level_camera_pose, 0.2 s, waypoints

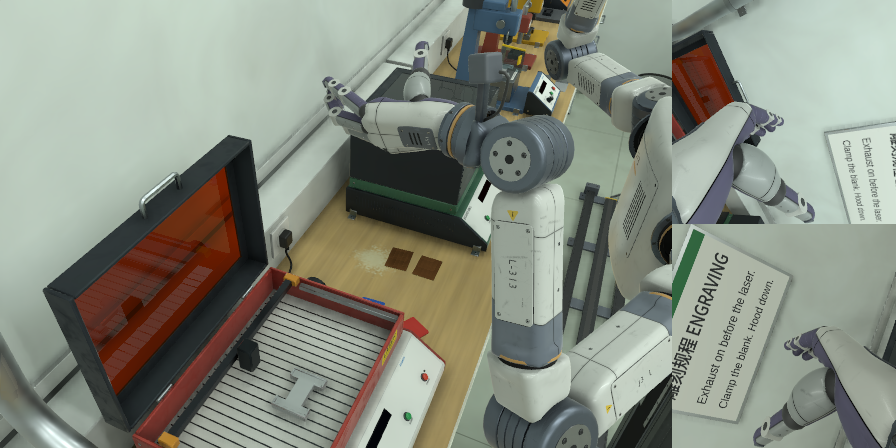R 319 264 1263, -97 -16 -17, -20 20 96, 96, tips 15 -12 123, 21 106 124, 4 106 125, -13 107 122, -28 104 102. L 49 302 663, -20 -17 97, 92 -36 12, 96, tips 15 12 123, 21 -106 124, 4 -106 125, -13 -107 122, -28 -104 102. Base. Camera 1078, 0 63 77, 100 0 0
R580566566403484483480520596096t500500500i500500500m500500500r500500500l500500500 L512576416480483597592464512096t500500500i500500500m500500500r500500500l500500500 B500500500

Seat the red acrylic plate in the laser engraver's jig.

R579566565403484483480520596096 L512576415480483597592464512096 B493464509
